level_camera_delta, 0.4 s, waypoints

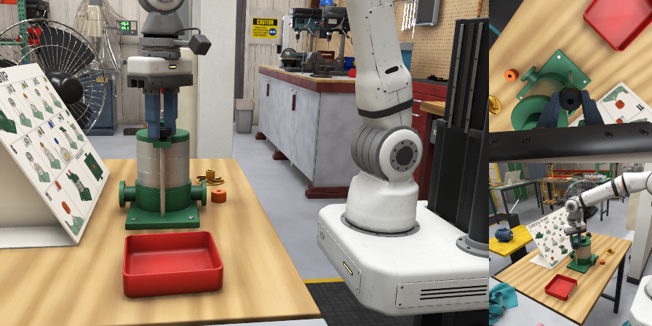R -137 143 774, 0 100 0, -53 0 -85, 30. Camera 319, 1 25 97, 100 -3 0

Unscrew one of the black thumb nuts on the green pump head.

R500500500500426500470
